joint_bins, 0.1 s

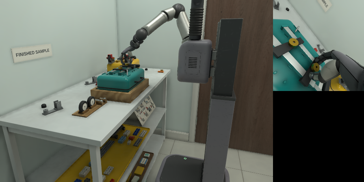R joints 158 26 33 123 -83 -41 78, 464 -66 927, -1 0 -100, 100 1 -1, 34, tips 12 16 104, 20 62 105, 6 63 106, -8 34 55. Torso joints 636. Base. Camera -39 1100 1153, 34 -89 -31, -94 -35 -1

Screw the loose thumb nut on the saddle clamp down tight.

113 149 141 123 145 126 68 107 128 128 128 128 128 128 128 128 128 128 128 128 128 128 128 128
